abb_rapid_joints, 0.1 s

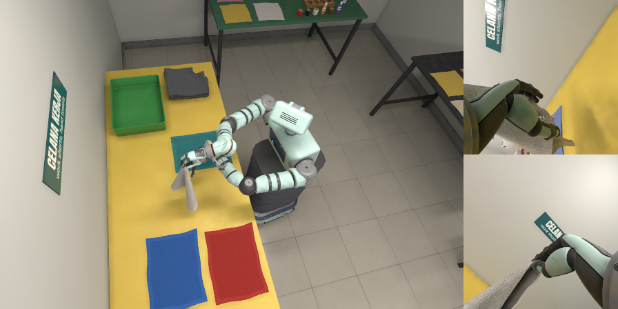R joints 113 8 -30 56 36 -108 84, 672 57 467, 61 -8 -79, 78 -11 62, 0, tips 14 36 104, 18 42 105, 3 40 105. L joints 100 17 -75 73 63 -121 116, 650 -22 182, 41 40 -82, -88 -6 -46, 60, tips 13 -3 104, 17 -76 105, 4 -76 105. Torso joints 184. Base. Camera 776 601 1532, -26 -43 -87, -92 38 9
T_ROB_R: MoveAbsJ [113.4,8.5,-30.2,56.5,36.2,-107.7,84.2], vmax, fine, tool0;
T_ROB_R: g_MoveTo 0.0;
T_ROB_R: Set_thumb [13.8,36.0,103.8];
T_ROB_R: Set_index [18.5,41.7,105.4];
T_ROB_R: Set_middle [3.3,39.9,104.9];
T_ROB_L: MoveAbsJ [100.3,16.7,-74.9,73.2,62.5,-120.6,116.1], vmax, fine, tool0;
T_ROB_L: g_MoveTo 59.6;
T_ROB_L: Set_thumb [12.8,-3.5,104.5];
T_ROB_L: Set_index [17.5,-75.6,104.9];
T_ROB_L: Set_middle [3.6,-75.7,105.0];
Set_torso [184.2];
Set_base [0.0,0.0,0.0];

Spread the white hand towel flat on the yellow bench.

T_ROB_R: MoveAbsJ [113.5,8.4,-30.2,56.4,36.2,-107.8,84.3], vmax, fine, tool0;
T_ROB_R: Set_thumb [19.8,74.8,75.4];
T_ROB_R: Set_index [13.1,12.1,85.8];
T_ROB_R: Set_middle [5.0,26.0,96.0];
T_ROB_L: MoveAbsJ [99.5,17.8,-75.1,74.6,62.4,-121.6,116.5], vmax, fine, tool0;
T_ROB_L: g_MoveTo 60.1;
T_ROB_L: Set_thumb [12.9,-3.1,104.5];
T_ROB_L: Set_index [17.4,-75.8,104.8];
T_ROB_L: Set_middle [3.6,-75.9,105.0];
Set_base [-0.1,0.1,0.0];
